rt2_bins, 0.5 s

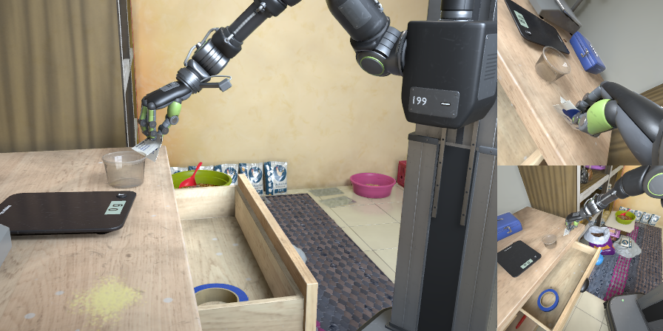R 505 -451 226, 13 -14 -98, 94 -28 17, 0, tips 17 44 111, 24 60 112, 6 62 113, -11 59 111, -28 60 99. Camera 1150 438 473, -70 -66 -28, -69 73 0

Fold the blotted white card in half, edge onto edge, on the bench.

0 109 141 128 164 185 133 255 128 128 128 128 128 128 128 128 128 128 128 128 128 128 128
